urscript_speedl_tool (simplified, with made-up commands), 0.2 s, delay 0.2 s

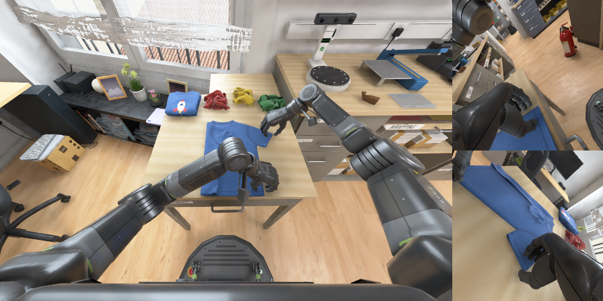R 208 528 488, 0 100 7, -100 0 -1, 29, tips 15 25 124, 21 69 125, 4 69 125, -12 69 122, -28 71 109. L 128 526 219, 1 100 0, -100 1 0, 27, tips 15 -26 125, 21 -68 125, 4 -68 126, -13 -68 122, -28 -71 109. Base. Head 0 49. Camera 1325, 0 80 59, 100 0 0

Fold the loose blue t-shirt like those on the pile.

right: speedl(in_tool([0.000, 0.000, 0.000, 0.00, 0.00, 0.00]), a=5)
right: rq_move(179)
right: set_thumb([0.000, 0.000, 0.000])
right: set_index([0.000, 0.000, 0.000])
right: set_middle([0.000, 0.000, 0.000])
right: set_ring([0.000, 0.000, 0.000])
right: set_little([0.000, 0.000, 0.000])
left: speedl(in_tool([0.000, 0.000, 0.000, 0.00, 0.00, 0.00]), a=5)
left: rq_move(184)
left: set_thumb([0.000, 0.000, 0.000])
left: set_index([0.000, 0.000, 0.000])
left: set_middle([0.000, 0.000, 0.000])
left: set_ring([0.000, 0.000, 0.000])
left: set_little([0.000, 0.000, 0.000])
set_base([0.000, 0.000, 0.00])
set_head([0.00, 0.00])
